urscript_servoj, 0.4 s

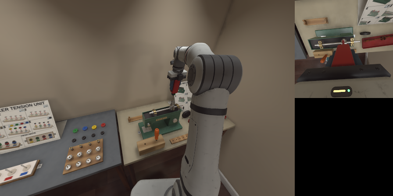R joints 7 22 81 0 77 -23, 612 -64 381, 1 0 -100, 28 -96 0, 42. Torso joints 482. Base. Camera 10 147 767, 79 -3 -62, -4 -100 0
servoj([0.1166, 0.3838, 1.4092, 0.0010, 1.3427, -0.4011])
rq_move(158)
set_torso([0.482])
set_base([0.000, 0.000, 0.0000])

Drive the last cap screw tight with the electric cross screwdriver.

servoj([0.1168, 0.3930, 1.4318, 0.0010, 1.3129, -0.4017])
rq_move(185)
set_base([0.000, 0.000, 0.0003])
